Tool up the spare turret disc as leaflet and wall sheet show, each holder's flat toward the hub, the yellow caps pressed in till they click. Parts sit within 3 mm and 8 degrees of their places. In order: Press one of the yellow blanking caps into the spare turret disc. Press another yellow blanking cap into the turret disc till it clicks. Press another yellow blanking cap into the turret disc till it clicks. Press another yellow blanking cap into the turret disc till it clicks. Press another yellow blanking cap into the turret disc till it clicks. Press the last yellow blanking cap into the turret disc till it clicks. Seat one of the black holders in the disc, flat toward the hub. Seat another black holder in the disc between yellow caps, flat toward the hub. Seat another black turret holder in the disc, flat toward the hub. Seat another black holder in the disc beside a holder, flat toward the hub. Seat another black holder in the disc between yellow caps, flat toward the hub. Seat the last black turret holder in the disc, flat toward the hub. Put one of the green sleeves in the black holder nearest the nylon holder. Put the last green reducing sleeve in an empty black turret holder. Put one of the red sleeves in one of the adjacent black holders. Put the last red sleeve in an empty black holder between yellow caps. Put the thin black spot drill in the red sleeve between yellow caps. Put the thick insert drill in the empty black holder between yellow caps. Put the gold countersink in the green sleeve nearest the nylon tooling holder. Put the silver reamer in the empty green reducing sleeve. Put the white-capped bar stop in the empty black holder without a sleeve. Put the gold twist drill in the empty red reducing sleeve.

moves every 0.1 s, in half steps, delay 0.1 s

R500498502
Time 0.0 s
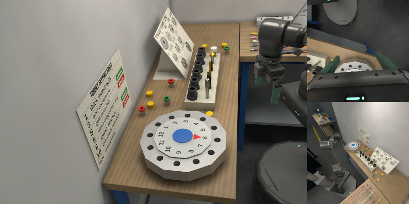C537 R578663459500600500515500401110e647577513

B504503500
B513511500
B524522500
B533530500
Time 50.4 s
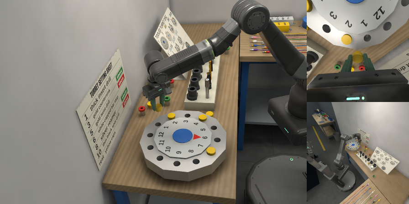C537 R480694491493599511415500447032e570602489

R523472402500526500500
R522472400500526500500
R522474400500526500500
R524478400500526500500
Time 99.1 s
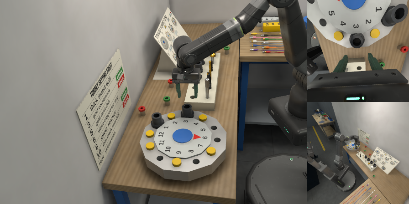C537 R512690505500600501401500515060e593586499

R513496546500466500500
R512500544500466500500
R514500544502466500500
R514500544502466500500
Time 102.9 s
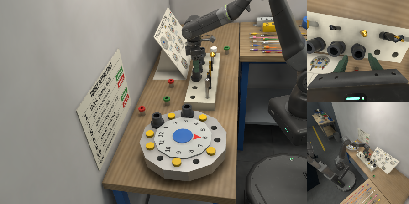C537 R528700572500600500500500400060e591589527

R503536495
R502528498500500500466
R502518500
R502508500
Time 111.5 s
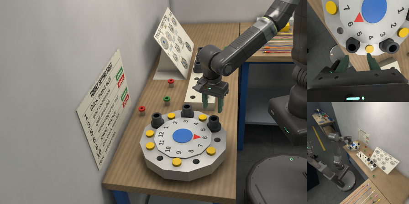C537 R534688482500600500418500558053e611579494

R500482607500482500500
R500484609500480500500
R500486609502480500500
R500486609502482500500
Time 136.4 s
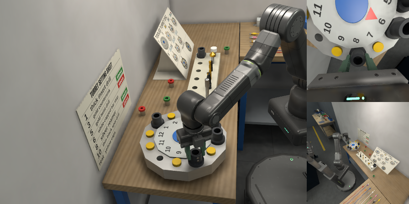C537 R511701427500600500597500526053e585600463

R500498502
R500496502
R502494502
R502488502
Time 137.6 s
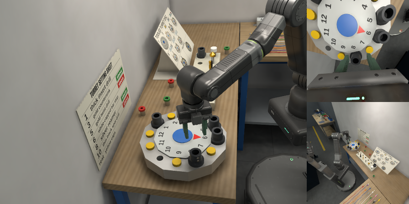C537 R513683444500600500600500508060e593590475

R518488607500532500500
R519492609502530500500
R518494607502530500500
R518498607500530500500
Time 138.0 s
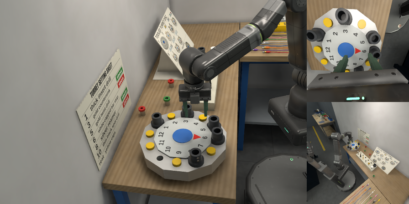C537 R517682467500600500599500484060e599584486

R519498609500532500500
R519498609502532500500
R518496607502530500500
R518498607502530500500
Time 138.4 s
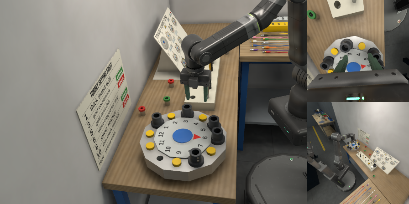C537 R521681494500600500591500458060e603581496

R518498607500532500500
R518498607500530500500
R518496607502530500500
R518498605502532500500
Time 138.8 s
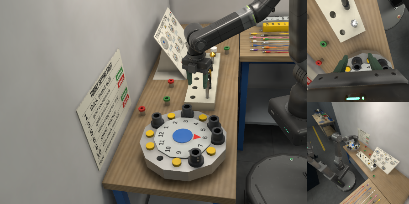C537 R524681515500600499580499440060e606580503

R518498605502532500500
R518498607502530500500
R518498607502530500500
R518498605502530500500
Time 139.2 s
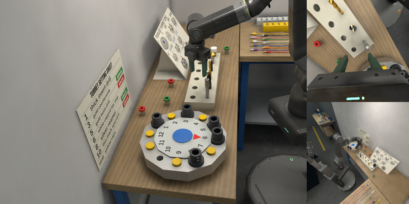C537 R528681538500600500563499422060e606580511

R518498605502530500500
R518498607500532500500
R518498607500532502500
R518500605502530500500
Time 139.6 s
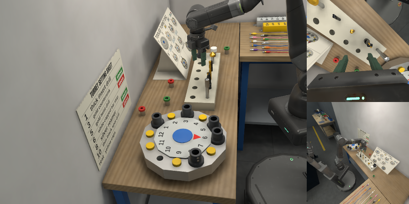C537 R532681562500600499543499410060e603582519

R518498605502530500500
R518498605502530500500
R518498605502532500500
R517500603502532500500
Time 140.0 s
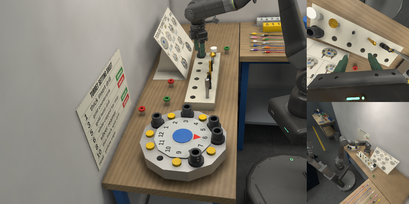C537 R536681589501600500517499401060e599586530

R518502605502530500500
R520506604500530500500
R517510603500532502500
R517518601502532502500
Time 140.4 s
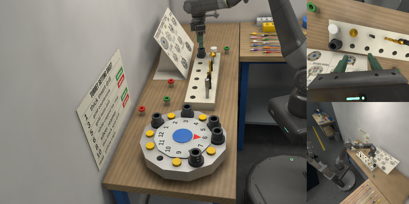C537 R539682609500600499496499400060e595592543

R518528596502530500500
R515544583502526500500
R513554567502522500500
R509552539502514500500
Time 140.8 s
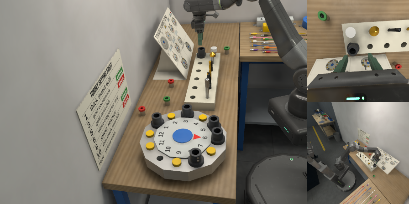C537 R542692628501600499476500403060e591601556

R504542518500506502500
R503524503500502502500
hold
R502498498
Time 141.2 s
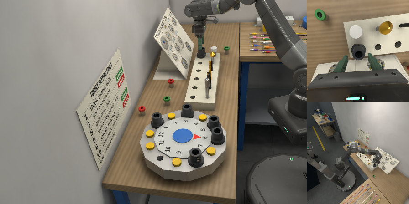C537 R543698631500600500473500404060e590604559

hold
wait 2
R501498496
R501498494
hold
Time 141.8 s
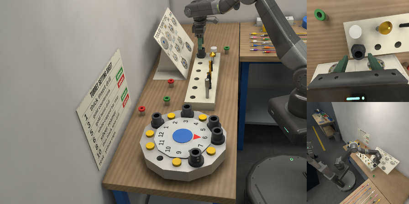C537 R542698630500600500473500404060e590604559

hold
hold
R503516497
R503534497502502500500
R503536497
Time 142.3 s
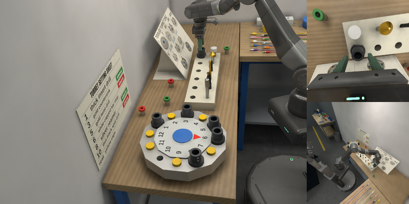C537 R543702630500600500472500404060e589604559

R502528498500500500466
R502518498
R502508498
hold
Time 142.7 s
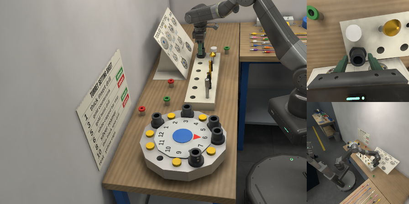C537 R543707630500600500472500404060e588606560

hold
R502498500
hold
hold
hold
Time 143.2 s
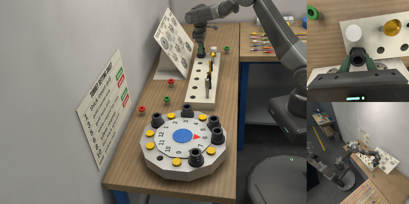C537 R543707630500600500472500404041e588606560

R502476498
R502450498
R502422500
R501406494
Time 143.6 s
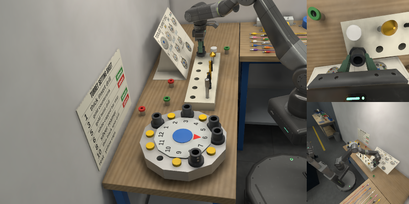C537 R543700630500600500472500404041e590603558

R492412465500494500500
R480432433500488500500
R472454414500486500500
R470466406500484500500
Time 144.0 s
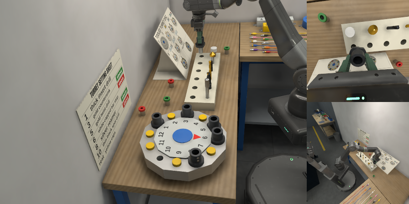C537 R539684618501600500479500402041e593595548

R469474402500482500500
R471478400500482500500
R471478402500482500500
R469478402500482502500
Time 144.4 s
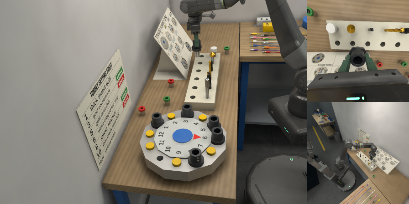C537 R532680599501600500491500400041e594589536

R469478402500484502500
R471478400500484500500
R471478402500482500500
R469478402498482500500
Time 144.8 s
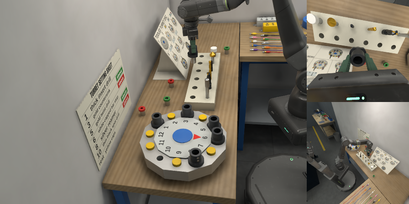C537 R525676577501600501504501400041e596586525

R469478402498484500500
R469480400500484500500
R471480400500482500500
R471478402500482500500
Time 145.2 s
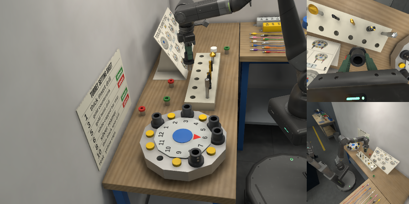C537 R517673553501600501519500402041e597584516

R469478402500484500500
R469478402500484500500
R471478402498482500500
R469478402498482502500
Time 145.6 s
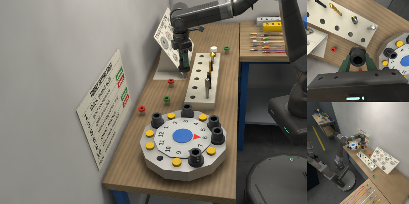C537 R511669534501600501530500405041e596584509

R469480402500482502500
R469480402500482500500
R471478402500484500500
R469480402500484500500
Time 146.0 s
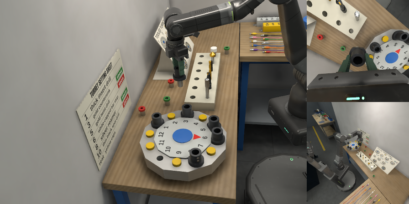C537 R503665509501600501544501410041e592586501

R469482402498482500500
R469482402498482500500
R469484402500484500500
R469488402500484500500
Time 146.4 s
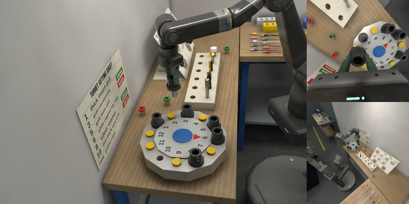C537 R496663490501600501555500416041e586590492

R469492402498482502500
R469494402498482502500
R472500404500484500500
R470506404500484500500
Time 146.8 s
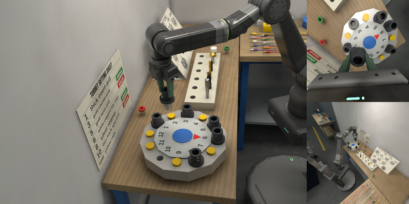C537 R488662465501600501566500425041e579597482

R470514404500482500500
R473522408500482500500
R474538414498482500500
R476550423498484500500
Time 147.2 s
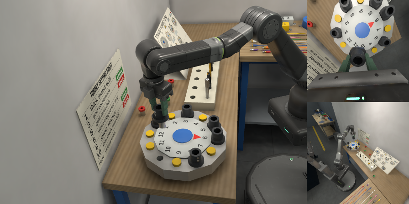C537 R481669444501600501576500435041e570609470

R483562442500486500500
R490568463500488502500
R496558482498492502500
R501540496498496500500
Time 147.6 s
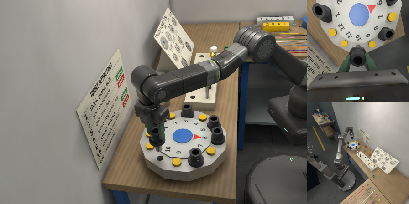C537 R478684435500600501581500442041e566617464

R502518502
R501502504
hold
hold
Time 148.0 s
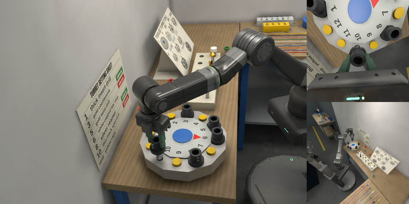C537 R478687435500600500582500442041e565618464

hold
hold
R503494503
R503494505
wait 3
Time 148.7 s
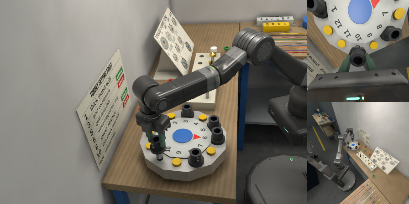C537 R478687435500600500582500442041e565617464

R503500505
R503508505
R503512503
R502514502
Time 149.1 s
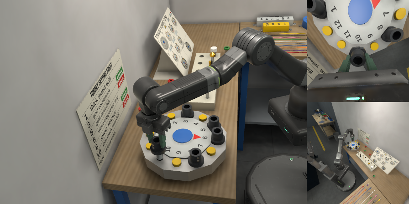C537 R478690435500600500582500442041e565617464

R503520503
R503528503
R502528502
R502526502
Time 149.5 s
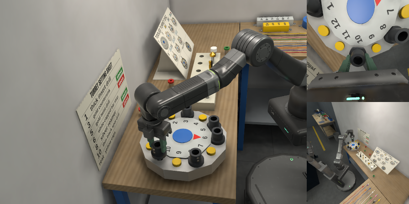C537 R478697435500600500582500442041e564619464

R502520502
R503516503
R503506503
hold
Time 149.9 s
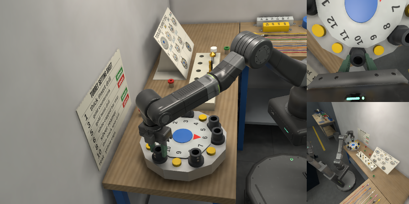C537 R478701435500600500582500442041e564620463

hold
R502502502500500500512
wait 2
R502500502
R500496502
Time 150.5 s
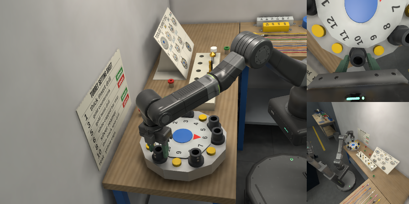C537 R478701435500600501582500442053e564620463

R500494502
R503488503
R503480503
R502472502
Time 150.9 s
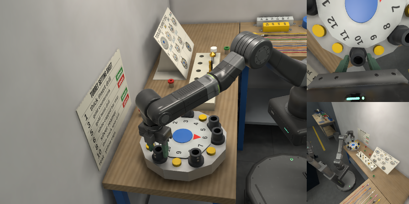C537 R478699436500600501582500442053e564619464

R501466506
R504460534500508500500
R507460566500520500500
R510472590500528500500
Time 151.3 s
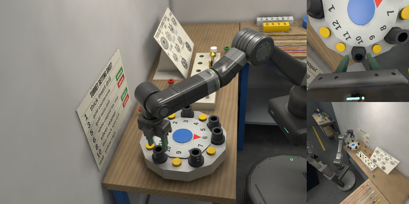C537 R479691443500600501577500437053e566614468

R512488598500532500500
R511498602500532500500
R511500602500532500500
R511500602500534500500
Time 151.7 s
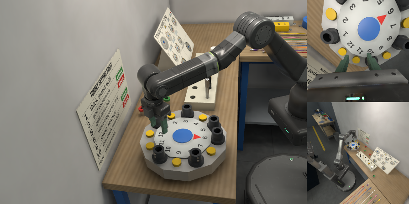C537 R481690462500600500562500422053e569606479

R511500600500534500500
R511500600500532500500
R511500602502532500500
R511500602502532500500
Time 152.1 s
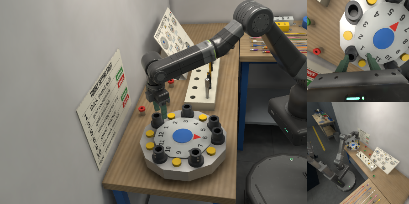C537 R483690487500600500537500407053e571602490

R513502600500532500500
R513504600500532500500
R511506600502532500500
R510512598502534500500
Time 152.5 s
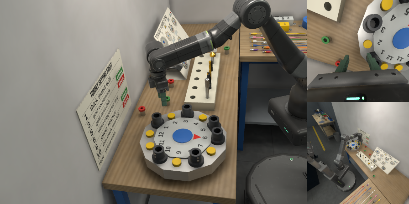C537 R485691506501600500516500401053e571600500

R512516596500534500500
R512524596500532502500
R510534590500530502500
R509546576500528500500
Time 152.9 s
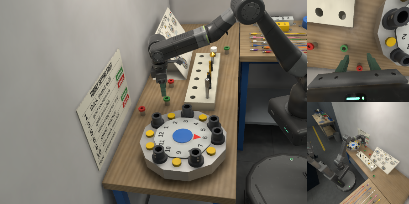C537 R487696528500600500491500400053e569601509

R507552558502522500500
R506550534502514500500
R503540514
R503520503
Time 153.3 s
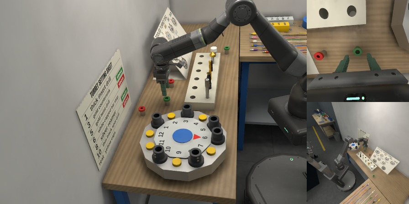C537 R488707539501600500477500403053e565606514

hold
R502498500
hold
hold
